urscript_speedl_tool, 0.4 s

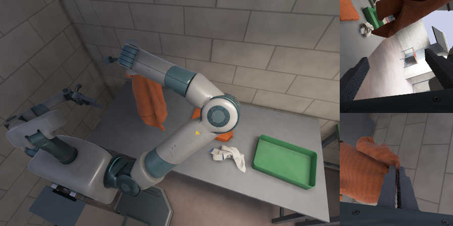R -223 514 694, -22 58 79, 10 -79 61, 4. L -579 918 756, 93 11 -34, 0 -96 -29, 109. Base. Camera 1342, -8 81 58, 100 10 0

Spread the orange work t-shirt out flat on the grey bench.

speedl(in_tool([0.000, 0.000, 0.000, 0.00, 0.00, 0.00]), a=5) # right
rq_move(255) # right
speedl(in_tool([0.010, -0.006, 0.099, 0.02, 0.00, 0.65]), a=5) # left
rq_move(54) # left
set_base([0.000, 0.000, 0.000])
